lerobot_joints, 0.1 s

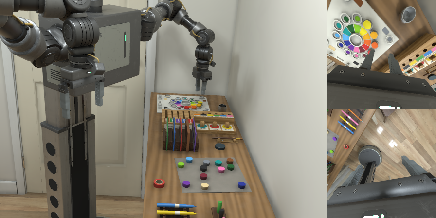R joints 147 54 -122 137 -79 33 167, 361 -349 406, 0 0 -100, 0 -100 0, 110. L joints 72 113 -105 107 -58 -3 -30, 146 671 124, 0 1 -100, 92 -38 0, 40. Torso joints 818. Base. Camera 1106 -1029 833, -53 75 -39, 80 59 5
{"right_j1.pos": 146.9, "right_j2.pos": 53.6, "right_j3.pos": -121.9, "right_j4.pos": 136.5, "right_j5.pos": -78.6, "right_j6.pos": 33.2, "right_j7.pos": 167.0, "right_grip.pos": 100, "left_j1.pos": 72.4, "left_j2.pos": 112.9, "left_j3.pos": -104.7, "left_j4.pos": 107.0, "left_j5.pos": -58.4, "left_j6.pos": -2.5, "left_j7.pos": -30.0, "left_grip.pos": 36, "t1.pos": 818.5, "forward.pos": 0.0, "left.pos": 0.0, "turn_left.pos": 0.0}

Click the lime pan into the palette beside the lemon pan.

{"right_j1.pos": 147.0, "right_j2.pos": 53.5, "right_j3.pos": -121.9, "right_j4.pos": 136.3, "right_j5.pos": -78.7, "right_j6.pos": 33.4, "right_j7.pos": 166.8, "right_grip.pos": 100, "left_j1.pos": 72.7, "left_j2.pos": 110.2, "left_j3.pos": -101.0, "left_j4.pos": 115.9, "left_j5.pos": -62.9, "left_j6.pos": -6.1, "left_j7.pos": -19.0, "left_grip.pos": 36, "t1.pos": 816.6, "forward.pos": 0.0, "left.pos": 0.0, "turn_left.pos": 0.0}
